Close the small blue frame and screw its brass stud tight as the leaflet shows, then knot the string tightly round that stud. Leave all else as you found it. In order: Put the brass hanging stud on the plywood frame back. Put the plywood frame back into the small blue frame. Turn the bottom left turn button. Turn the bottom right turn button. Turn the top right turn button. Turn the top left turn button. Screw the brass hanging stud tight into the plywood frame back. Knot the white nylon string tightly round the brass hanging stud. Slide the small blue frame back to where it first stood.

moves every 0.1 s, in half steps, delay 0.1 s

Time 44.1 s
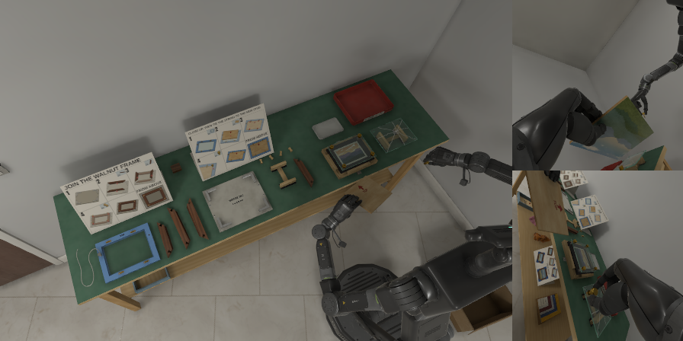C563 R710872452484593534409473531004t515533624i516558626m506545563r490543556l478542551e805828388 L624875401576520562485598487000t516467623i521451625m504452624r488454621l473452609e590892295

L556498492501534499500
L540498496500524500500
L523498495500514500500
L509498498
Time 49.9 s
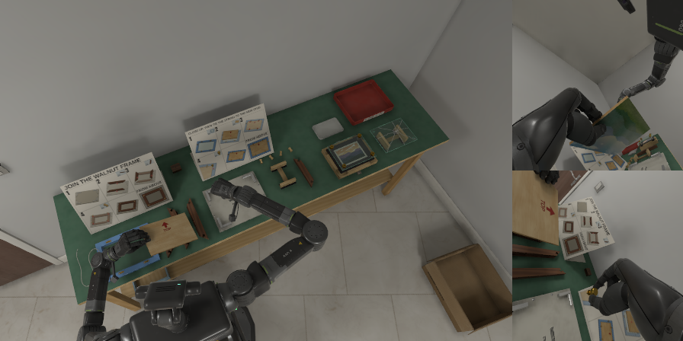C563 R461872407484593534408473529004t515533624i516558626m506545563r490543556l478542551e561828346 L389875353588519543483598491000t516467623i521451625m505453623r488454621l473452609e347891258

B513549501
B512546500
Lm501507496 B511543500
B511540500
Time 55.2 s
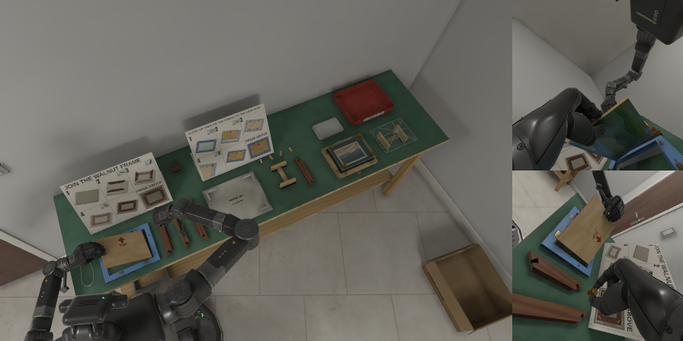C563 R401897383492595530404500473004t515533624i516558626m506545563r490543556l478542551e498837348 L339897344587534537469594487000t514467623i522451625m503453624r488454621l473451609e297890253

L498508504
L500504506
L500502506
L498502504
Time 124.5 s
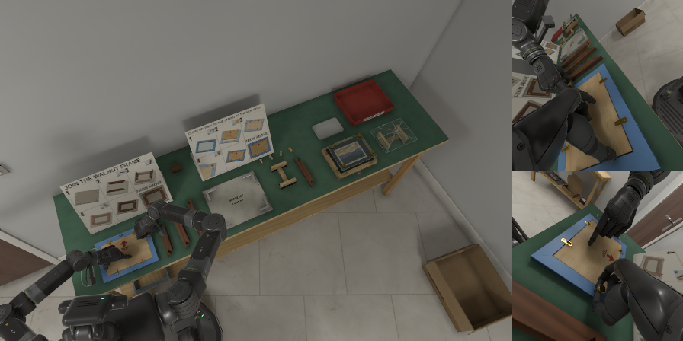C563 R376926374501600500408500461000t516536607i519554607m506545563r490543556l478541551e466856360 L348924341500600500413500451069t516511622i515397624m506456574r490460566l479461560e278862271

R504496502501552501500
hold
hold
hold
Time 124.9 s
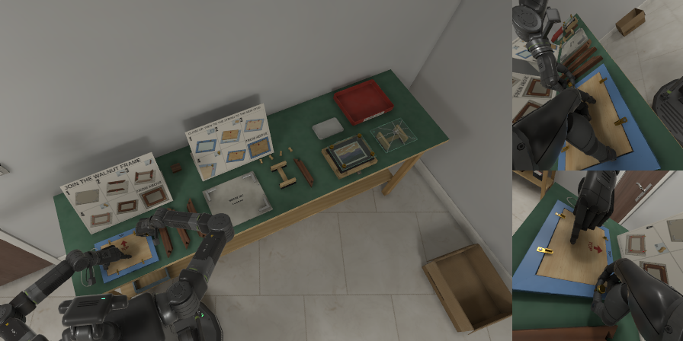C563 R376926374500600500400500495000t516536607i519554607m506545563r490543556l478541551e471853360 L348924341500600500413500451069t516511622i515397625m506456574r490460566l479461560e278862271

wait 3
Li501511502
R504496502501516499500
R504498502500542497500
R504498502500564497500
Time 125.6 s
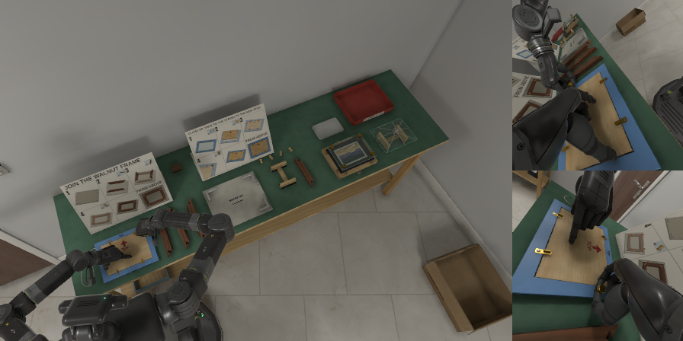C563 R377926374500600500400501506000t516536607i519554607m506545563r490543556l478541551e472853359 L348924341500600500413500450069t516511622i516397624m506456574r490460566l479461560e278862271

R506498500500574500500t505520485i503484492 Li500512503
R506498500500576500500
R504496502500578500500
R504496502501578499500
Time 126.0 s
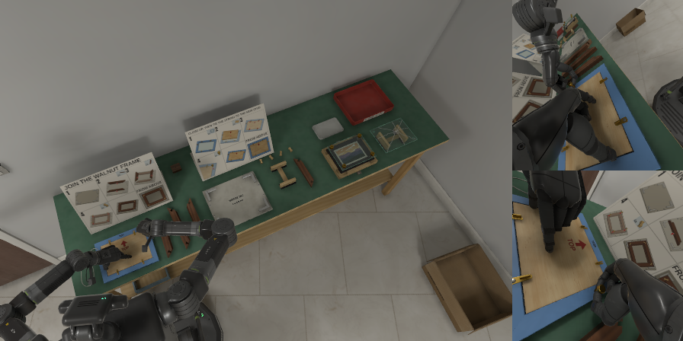C563 R377926374500600499411501546000t516536607i519554607m506545563r490543556l478541551e474857357 L348924341500600500413500450069t516511622i516397625m506456574r490460566l479461560e278862271

R504496502503578500500
R504496502501578499500
R504496502501578499500
R504496502501578499500 Li499512502
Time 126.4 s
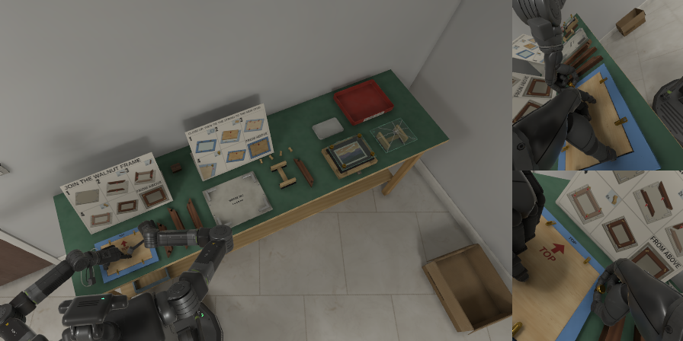C563 R377926374500600499444501583000t516536607i519554607m506545563r490543556l478541551e471867353 L348924341500600500413500451069t516511622i516397625m506456574r490460566l479461560e278862271

R503496500500578500500e445538491
R503496500500576500500
R503496500500576500500
R503496500500564500500
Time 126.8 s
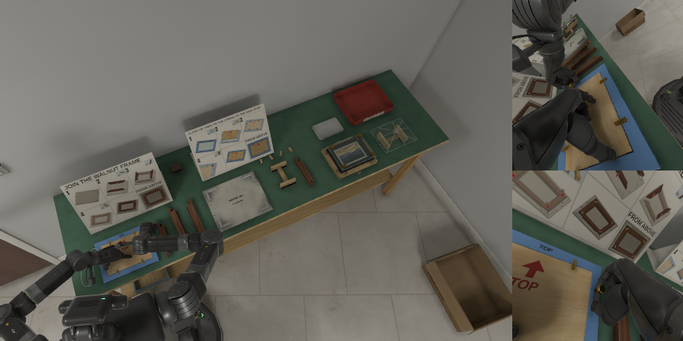C563 R377926374500600500491500600000t516536607i519554607m506545563r490543556l478541551e461875350 L348924341500600500413500451069t516511622i515397624m506456574r490460566l479461560e278862271

R503496500499538499500
R503496500499516499500t505521483i503485492
hold
hold
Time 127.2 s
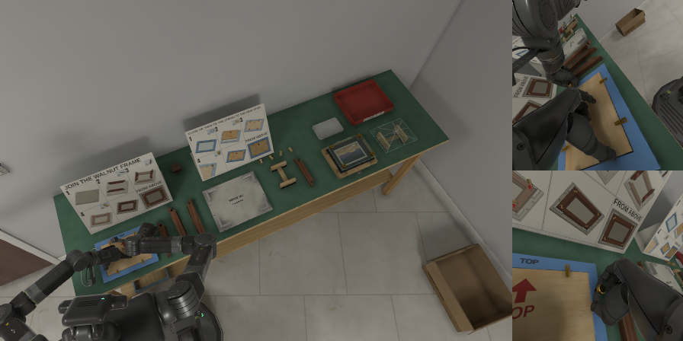C563 R377927374500600499513501599000t516536607i519554607m506545563r490543556l478541551e454879348 L348924341500600500413500451069t516511622i515397624m506456574r490460566l479461560e278862271

hold
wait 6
Rt506522483i503485493
hold
hold
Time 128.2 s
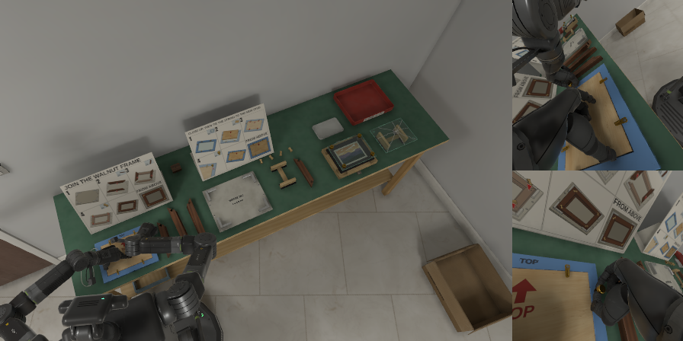C563 R377927374500600499513500599000t516536607i519554607m506545563r490543556l478541551e453879348 L348924341500600500413500451069t516511622i515397624m506456574r490460566l479461560e278862271

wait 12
Rt506522482i503485494
hold
hold
hold
hold
hold
hold
hold
Rt506523481
hold
hold
hold
R500500500500500500500
hold
hold
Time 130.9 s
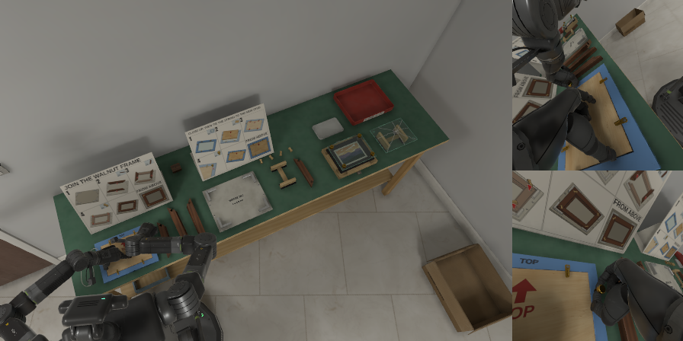C563 R377926374500600500513500599000t517536607i519554607m506545563r490543556l478541551e453879348 L348924341500600500413500451069t516511622i515397624m506456574r490460566l479461560e278862271

Rt506522482i503487496
hold
R500500500500500500500
Li500512503
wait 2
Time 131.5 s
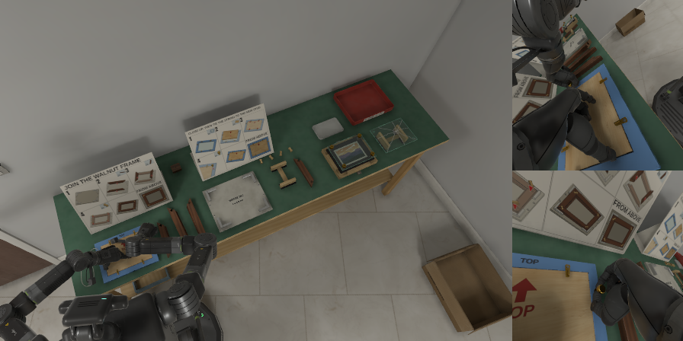C563 R377926374500600501513499599000t517536607i519554607m506545563r490543556l478541551e454879348 L348924340500600500413500451069t516511622i515397624m506456574r490460566l479461560e278862271

Rt504516489i501491497
Rt501504498i500497500
Rt500499500i500500501
Rt500499499i500501500
Rt500498499i499502500
Rt500498499i499503501
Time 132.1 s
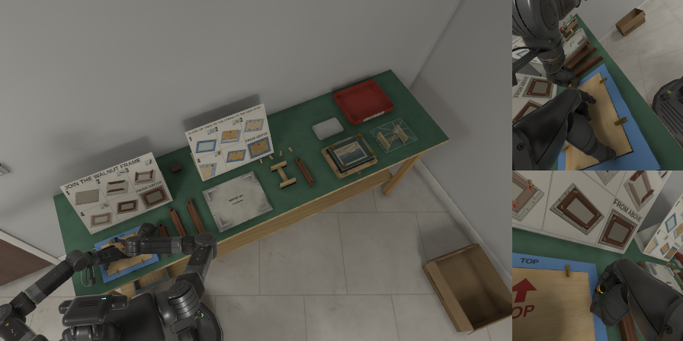C563 R377927374500600500513500599001t516534608i519554607m506545563r490543556l478541551e454879348 L348924341500600500413500451069t516511622i515397624m506456574r490460566l479461560e278862271

Rt501494499i499509501m500500502r500499502l500499502
R500498503t501494499i498512501m500498506r500497503l500499504
Rt501497499i498512501m500500506r500498506l500499503
Ri499506501m500500506r500499504l501498503
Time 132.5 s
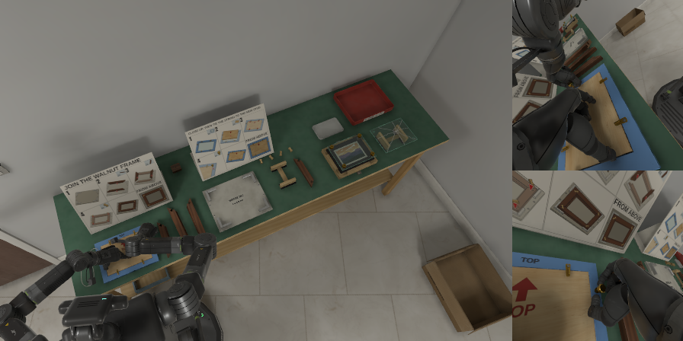C563 R377927373500600500513500599011t517528606i518565607m506544567r490540559l478540554e453879348 L348924340500600500413500451069t516511622i515397624m506456574r490460566l479461560e278862271

R500498503500488500500t500501500i500499500m500500505l501498503
R500498503499450501500m500499504r500500502l501499503
R500498503497410500500i500497500m500500503r500500502
R501498504499386499500m500500503r500500502e592436524
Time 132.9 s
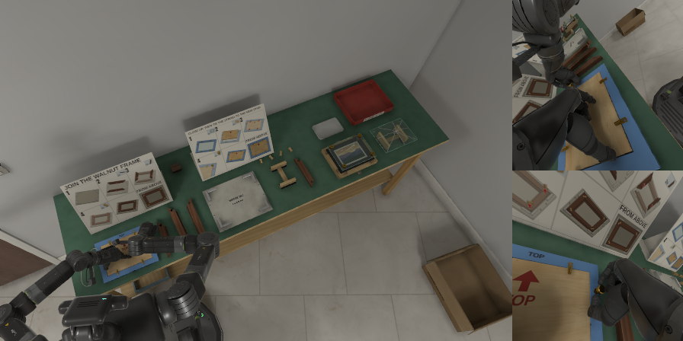C563 R377926374500600500493500600011t517529606i517566608m506544572r490540563l479538558e457878349 L348924340500600500413500451069t516511622i515397624m506456574r490460566l479461560e278862271

R500500503500380500500i500499500m500500503r500500502l500500501
R499500501499382501500m500500503r500500502
R496500498499386501500e543424529 Li501511502
R494500500499400501500l500501501
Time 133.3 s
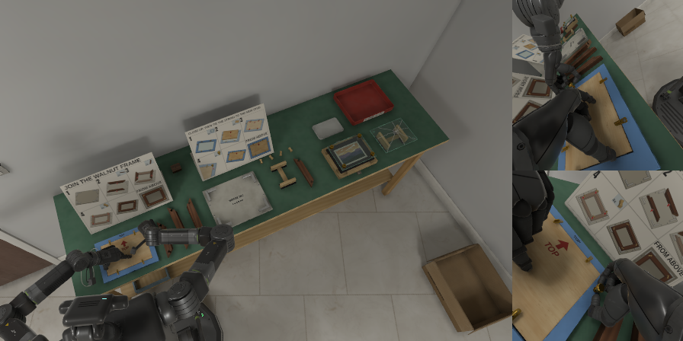C563 R378926374502600500425501566010t517529606i517565608m506543574r490540566l479538559e472866353 L348924340500600501413500451069t516511622i515397624m506456574r490460566l479461560e278862271

R494500500499416501500m499500501e500432533
R494500500499424501500 Li501511503
R497500500499428501500
R497500500499428501500
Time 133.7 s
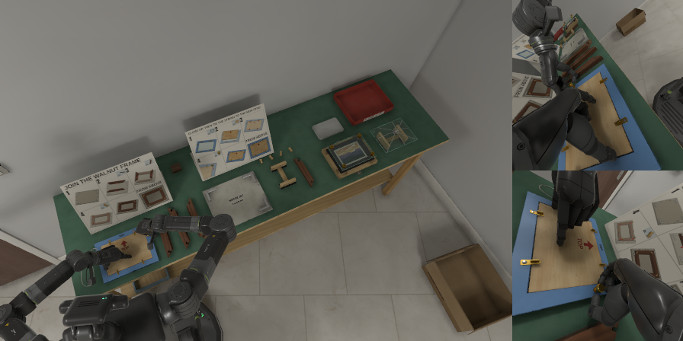C563 R377926374501600500401501515010t517529606i518565608m506543574r490540566l478539560e473852359 L348924341500600501413500450069t516511622i516397624m506456574r490460566l479461560e278862271

R497500500500430500500
R496500498500422500500e463528501 Li500511502
R497500497500408500500e449546498
R496500496499394501500m501501501
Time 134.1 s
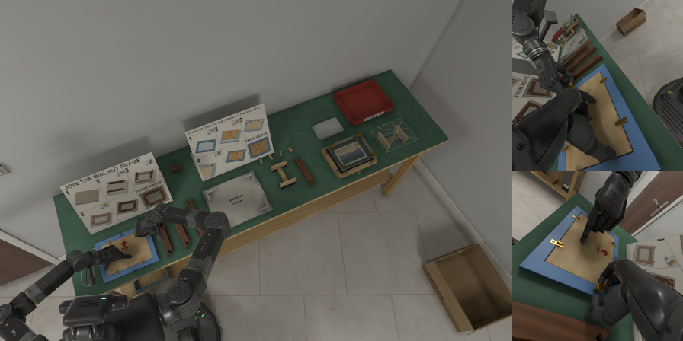C563 R377926374501600501406501466010t517529606i518565608m506543575r490540566l478539560e468851361 L348924341500600500413500450069t516511622i516397624m506456574r490460566l479461560e278862271

R499500496500386500500
R499500496500398500500
R499500499500436500500
hold
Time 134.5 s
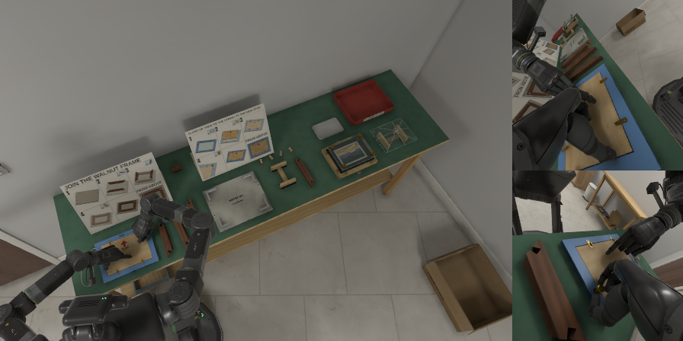C563 R376926374499600500449500414010t517529606i517565608m507544574r490540566l478539560e452857363 L348924341500600500413500450069t516511622i516397624m506456574r490460566l479461560e278862271

Li499512503
Rm499500501
hold
Rm499500500
hold
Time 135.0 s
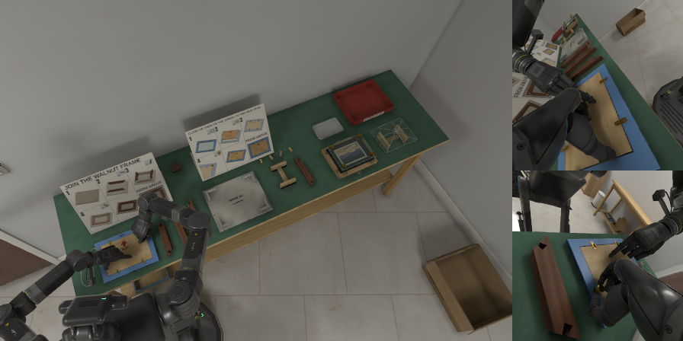C563 R376926374500600500453500412010t517529606i518565608m506544575r490540566l478539560e449857363 L348924340500600500413500451069t516511622i515397625m506456574r490460566l479461560e278862271

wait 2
Rm501500500
hold
Rm501499500
Rm500499500
Rt500501500i500499500
R503502500t500505500i500495500
hold
R504502499i501495500
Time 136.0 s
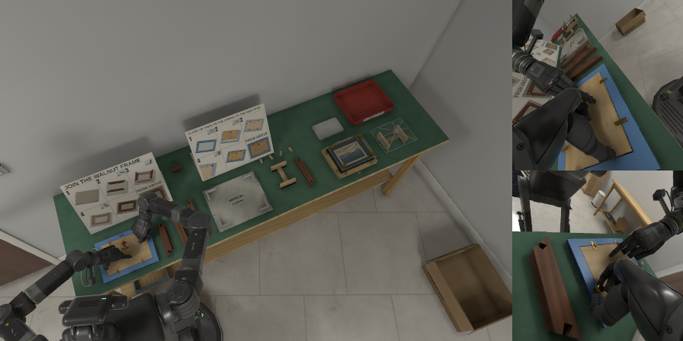C563 R376926374500600501453500412006t517532606i518562608m506543574r490540566l478539560e449857363 L348924340500600500413500451069t516511622i515397625m506456574r490460566l479461560e278862271

Rt500497500
Rt501502498i501495497m500500499r500500499l501500499
Rt502510494i502489493m500500497r500500497l501500497
Rt502517491i503484489m500500497
Rm500500497r500500497l501500497
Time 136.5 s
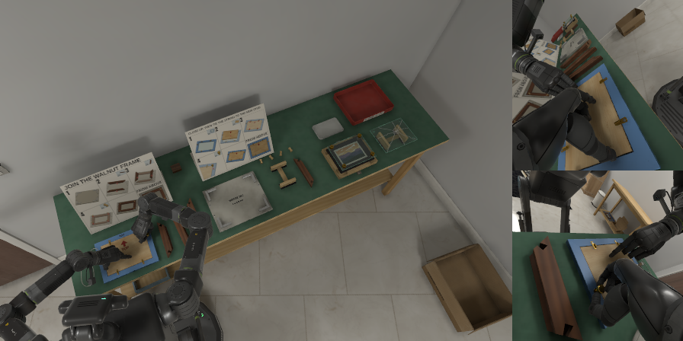C563 R377926373500600501453500412003t518533605i518559607m506544572r490540565l479539559e450857363 L348924340500600500413500451069t516511622i515397625m506456574r490460566l479461560e278862271

Rt502517492i503484490m500500497r500500497
Rm500500497r500500497l500500498
Ri503484490m500500497r500500497l500500498
Rt502516491m500500497r500500497l500500498
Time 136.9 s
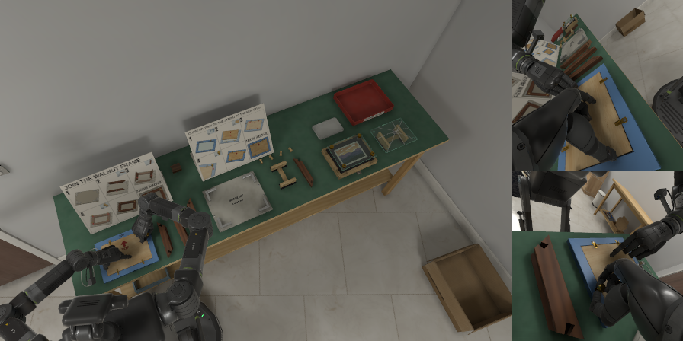C563 R377927374500600501453500412000t518536605i519556607m507544568r490540561l479540555e450857363 L348924341500600500413500451069t516511622i515397625m506456574r490460566l479461560e278862271

hold
R500496500t502517490i503484491m500501497r500501498l500501498
hold
Rt502518489
R501496501t502518488i503484491r499501499l500501499
hold
R501498501501500499500
Rt502519487r500502499
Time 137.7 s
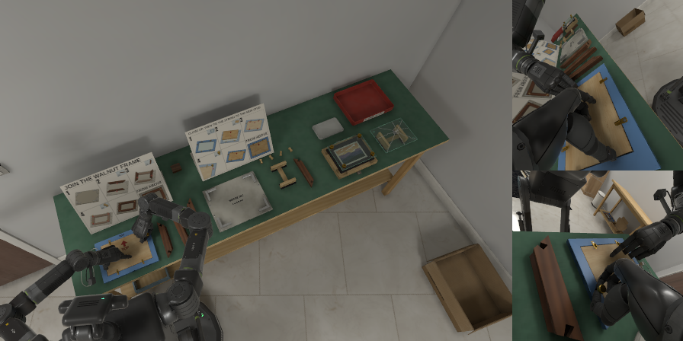C563 R377927373500600500453500412000t518536606i519554606m507545563r490541557l478541552e449857363 L348924341500600500413500451069t516511622i515397625m506456574r490460566l479461560e278862271

hold
hold
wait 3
R501498501500504500500
R501498501500530500500
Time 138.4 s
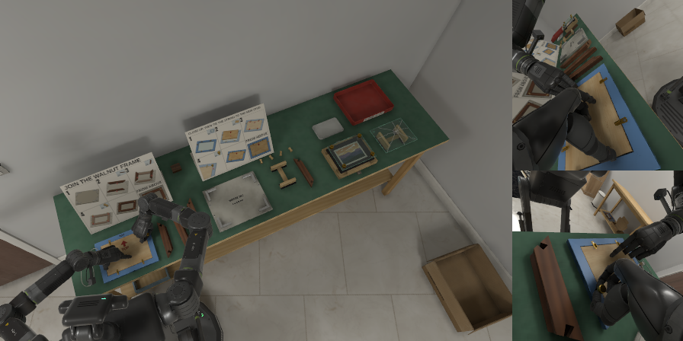C563 R377927373500600500453500412000t518536607i519555607m507545563r490543556l478541551e449857363 L348924341500600500413500451069t516511622i515397625m506456574r490460566l479461560e278862271

R501496501501560499500e561492496
R501496501503580500500
R500496503501584501500t504519486i503485492
R500498503501586501500
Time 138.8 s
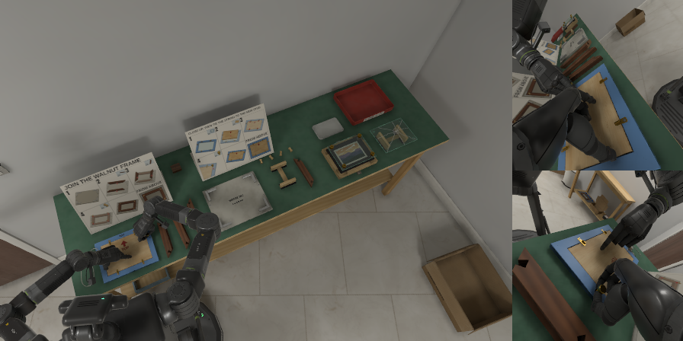C563 R377927373501600500423501436000t516536607i519554607m507545563r490543556l478541551e458857362 L348924341500600500413500451069t516511622i515397625m506456574r490460566l479461560e278862271

R501498504500586500500
R503498503500586500500
R503498503500586500500e545502484
R503498500500584500500e538526473
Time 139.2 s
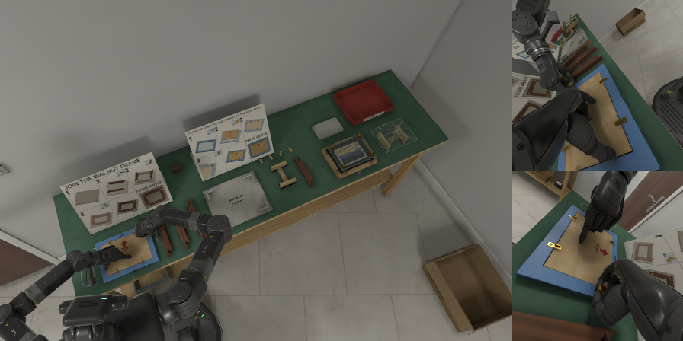C563 R377927374501600500400501493000t516537607i519555607m507545563r490543556l478541551e472855359 L348924340500600500413500451069t516511622i515397625m506456574r490460566l479461560e278862271

R504498502500586500500
R504498502501586499500 Li500511502
R504498502501586499500
R504498502501586499500
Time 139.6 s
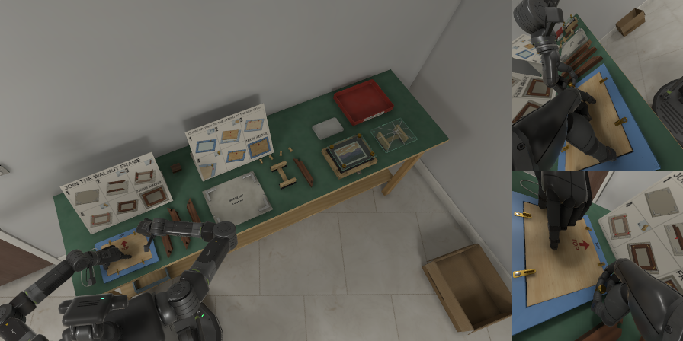C563 R377927373501600500408501540000t516537607i519555607m507545563r490543556l478541551e475861354 L348924341500600500413500451069t516511622i515397624m506456574r490460566l479461560e278862271

R504498502500588500500t505519485i503485493
R504496502500586500500
R504496502500586500500
R504498502501586499500 Li500512503
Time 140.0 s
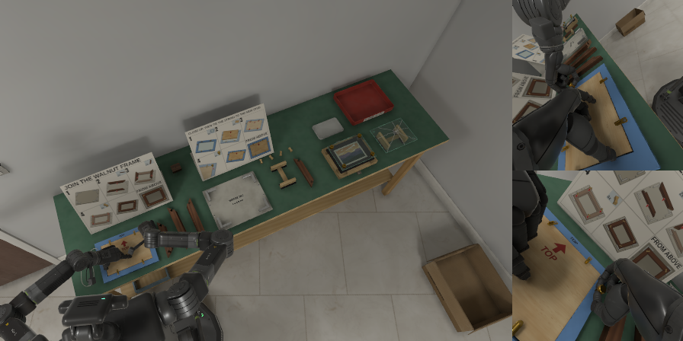C563 R377927373500600500450500587000t517537607i519554607m507545563r490543556l478541551e469874348 L348924341500600500413500451069t516511622i516397624m506456574r490460566l479461560e278862271

R503498500500586497500
R503498500499588499500
R504496499499582499500t504521484i503485493e427534483
R504496499499554499500
